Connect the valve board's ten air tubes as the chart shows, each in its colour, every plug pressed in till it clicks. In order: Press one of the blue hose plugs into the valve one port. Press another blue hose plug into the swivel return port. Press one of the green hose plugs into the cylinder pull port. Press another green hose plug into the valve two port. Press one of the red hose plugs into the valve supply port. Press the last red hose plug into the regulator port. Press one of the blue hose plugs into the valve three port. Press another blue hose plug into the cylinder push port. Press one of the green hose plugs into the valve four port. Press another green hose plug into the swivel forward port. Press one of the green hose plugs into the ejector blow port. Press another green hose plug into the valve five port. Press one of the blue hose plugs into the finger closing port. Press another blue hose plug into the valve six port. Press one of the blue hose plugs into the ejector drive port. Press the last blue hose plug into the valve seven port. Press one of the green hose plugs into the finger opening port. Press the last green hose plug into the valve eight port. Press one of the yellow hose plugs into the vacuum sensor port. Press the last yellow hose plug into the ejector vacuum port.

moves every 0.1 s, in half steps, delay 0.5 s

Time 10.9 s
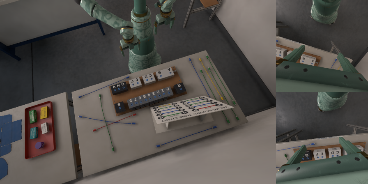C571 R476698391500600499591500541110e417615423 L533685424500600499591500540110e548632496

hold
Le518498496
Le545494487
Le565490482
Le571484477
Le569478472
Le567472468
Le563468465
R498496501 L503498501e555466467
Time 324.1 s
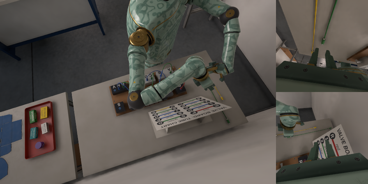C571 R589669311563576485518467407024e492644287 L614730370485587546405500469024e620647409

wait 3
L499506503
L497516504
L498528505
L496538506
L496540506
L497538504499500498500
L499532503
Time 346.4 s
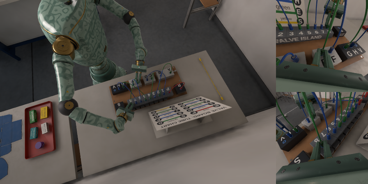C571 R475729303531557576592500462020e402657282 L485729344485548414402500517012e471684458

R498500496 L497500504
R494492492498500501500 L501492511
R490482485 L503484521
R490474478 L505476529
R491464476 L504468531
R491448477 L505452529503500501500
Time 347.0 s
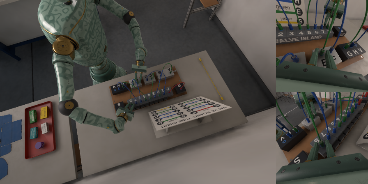C571 R475730303531557576592500462024e402657282 L485729344485548414402500517024e471684458

R496434486497498499500 L502436523504500503500
R503422501494498496500 L501422521507502506500
R515416517488496494500 L499414525513502509500
R527414529483494493500 L496412533519500513500
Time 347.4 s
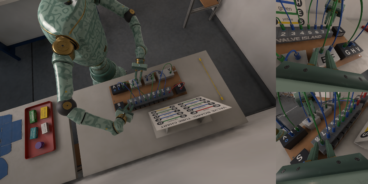C571 R473726299531558575592500462024e399655281 L486725349485548414401501517024e474681465

R537416540478492491500 L493414541526500517500
R545422547472490489500 L495420549532500520500
R549430552470486488500 L493426554537498522500
R551436556467486487500 L492434557539496521500
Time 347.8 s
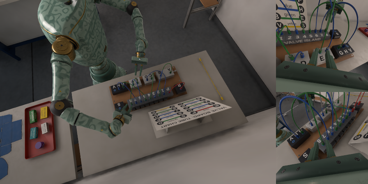C571 R473711297532560573593497463024e393650280 L487711354484551416402497517024e481668471

R552440557465486488500 L493438561541496520500
R554444558464484489500 L493440565543496521500
R558450561462482489500e570472513 L492446568545494521500
R561456564460480490500 L491452571549492519500
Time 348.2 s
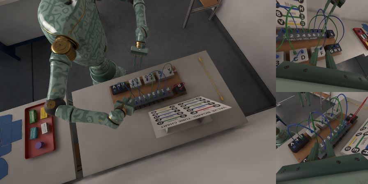C571 R482694306532570564594484471024e394646280 L486694363477565427403482514024e484649474

R562460566459478493500 L491458575552490517500
R560472566460478495500 L492468577553490514500
R563480567458476496500 L493476579555488514500
R564488569456474496500 L491484579556488511500
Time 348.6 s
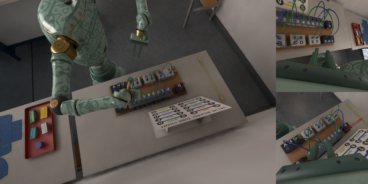C571 R493682318532582547594470487024e406643282 L484681376469579448406465502024e483632475

R564494569457474498500 L492490581556488506500
R565498571458474500500 L492494581557488504500
R565500571457474503500 L493496583560488500500
R565500571457472507500 L495496582561488498500
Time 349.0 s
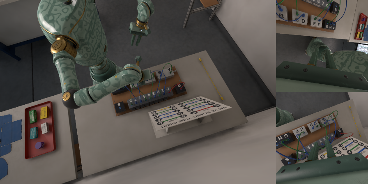C571 R506674332531591526593465513024e427635290 L483673392462590477412458480024e480619473

R564500569458472509500 L495494582560488496500
R559500563462476509500 L495494573553490495500
R549500552469480508500 L495494560544492495500
R533500537478486506500 L496496542531496494500
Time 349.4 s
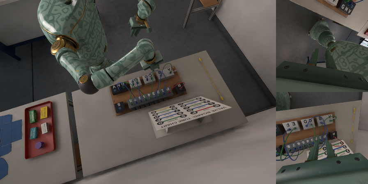C571 R520673347528596502587473540024e447626309 L481672409459591509417467455024e476610470

R519500522487492502500 L496498524518498496500
R506500508494496501500 L498498510510500498500
hold
hold
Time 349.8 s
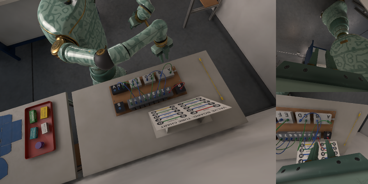C571 R534673361524595479579494561024e460621337 L480671426459582541421491439024e472604465

hold
hold
B501500500
B502501499
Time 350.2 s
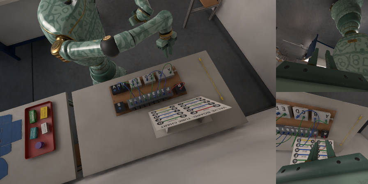C571 R537673365523593471576502565024e462622344 L480670430461578550422501437024e471603464

B503501499
B504502498
B505502498
B506502498
B507503497
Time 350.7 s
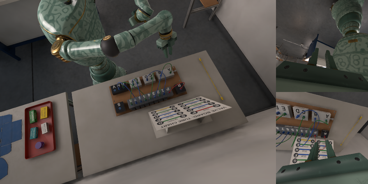C571 R537673365523593472576501565024e463622344 L480670430461577550422501437024e472603464

B508504497
B509504497
B510504496
B511504495
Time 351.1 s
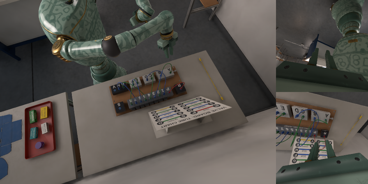C571 R539673365523593471576501565024e464622344 L482670430461577550422501438024e474603464

B512505495
B513505495
B514505495
B515506494
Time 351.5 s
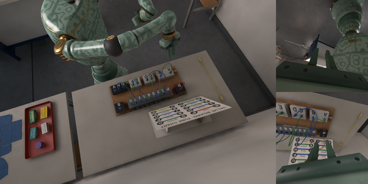C571 R542673364523593471577501564024e467622344 L486670430462577550421501439024e478603464

B515507494
B516507494
B517507493
B518507493
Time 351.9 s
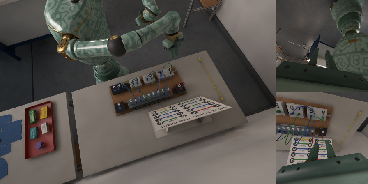C571 R547673363522593471578501563024e472622344 L492670430462577551420501440024e485603464

B519507493
B520508492
B521509492
B521508492
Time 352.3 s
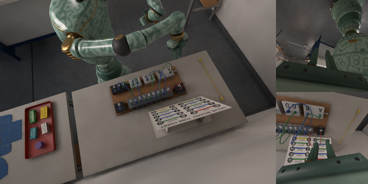C571 R553673362522593471579501562024e478622344 L499670430463577551419501441024e493603464

B521508491
B522509491
B522509491
B523509491
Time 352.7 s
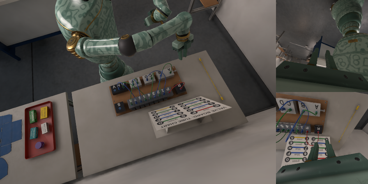C571 R560673360521593470580501560024e485622344 L508670429464577552418501443024e503603463

B524510491
B524510491
B525510490
B525510490
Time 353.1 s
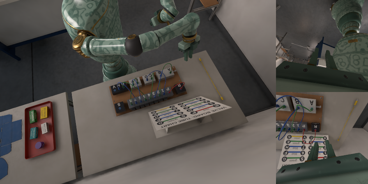C571 R568673357520593470582501558024e492622344 L517670428466577553416501445024e513603462

B525510490
B525510490
B526510490
B525510490
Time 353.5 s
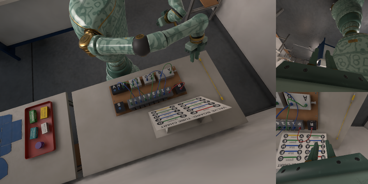C571 R577673355519593469583501556024e501622343 L528670427467577554415501448024e525603461

B526511490
B526511490
B526510490
B526510490
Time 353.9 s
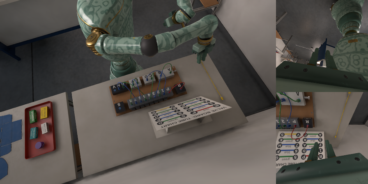C571 R586673352518593468585501553024e510622342 L539670425469577555413501450024e538603459

B526510490
B525511490
B525511490
B526510490
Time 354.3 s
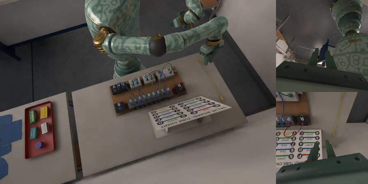C571 R596673349517593468586501551024e519622341 L551670423470577556412501453024e550603458

B526510490
B525510490
B524510490
B524510490
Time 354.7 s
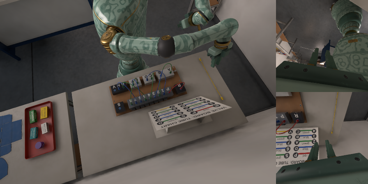C571 R605673345516593467588501548024e528622340 L563670421472577557411501455024e563603455

B524510491
B524509491
B523509491
B523509491
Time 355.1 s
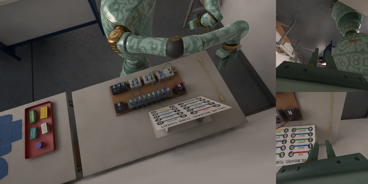C571 R614673341515593467589501545024e537622338 L574671418474577558409501458024e575603453

B522509491
B521509492
B520508492
B520508492
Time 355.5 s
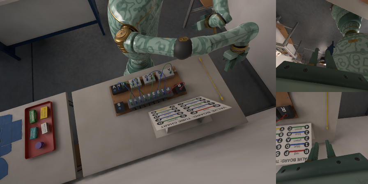C571 R622673337514593467590501543024e545622337 L585671415475577558408501461024e586603450

B519508493
B519507493
B518507493
B517507493
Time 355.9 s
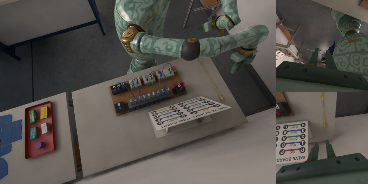C571 R630673334514593466591501541024e553622335 L594670413477577559407501463024e597603447

B516507493
B515506494
B514506495
B513505495
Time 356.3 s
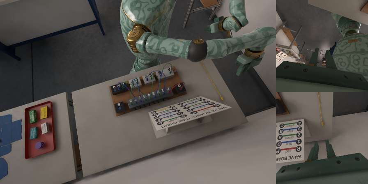C571 R636673330513593466592501539024e559622333 L602670410478577559406501465024e605603444

B513505495
B512505495
B511504496
B510504496
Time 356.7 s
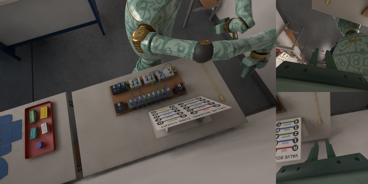C571 R642673327512593466593501537024e564622332 L609670408479577560406501467024e613603442

B509504497
B507503497
B506502497
B506502498
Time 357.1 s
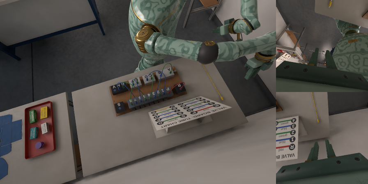C571 R646673325512593465594501535024e569622330 L614670406480577560405501468024e618603440

B505502498
B503502499
B502501499
hold
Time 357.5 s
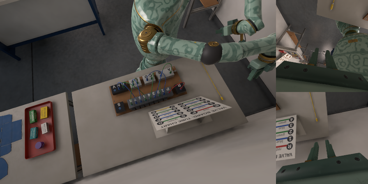C571 R649673323511593465594501535024e571622330 L618671404481577560405501469024e622603439

hold
hold
hold
R496508500 L496510500
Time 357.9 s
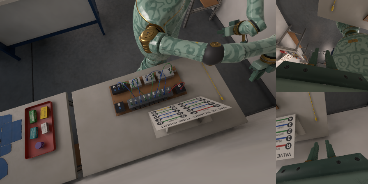C571 R650673322511593465594501534024e572622329 L620671404481577560405501469024e624603438

R491522495 L493522499
R487542491 L492542497
R484558490500502500500 L491562495500502500500
R482576491 L488580494
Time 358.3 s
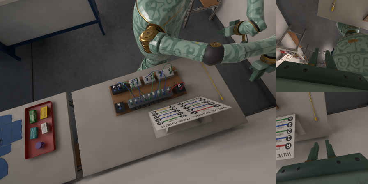C571 R650673322511593465594501534024e572622329 L620670403481577560405501470024e624603438

R480588492 L487592495
R480594492502502499500 L487596495
R485594492 L488596494498502501500
R486594493 L489598496
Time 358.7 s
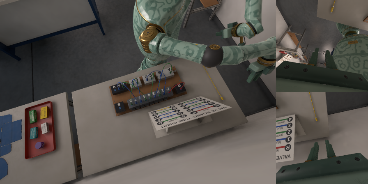C571 R648680321511593465594501534024e571625325 L619677403481577561405501470024e626608436

R487594495499500498500 L493598499
R489590496 L496594500
R494586496500502500500 L496590500497502499500
R497572499 L497576499
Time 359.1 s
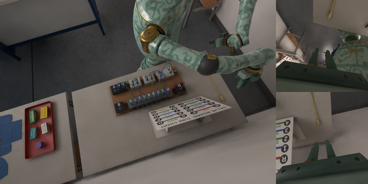C571 R644699319511593466595501532024e569635320 L616697402481577561404500470024e629622431

R498554501 L498558501
R498534501 L498536501e504536503
R498518501 L500520500e505526506
L500508500e504516505
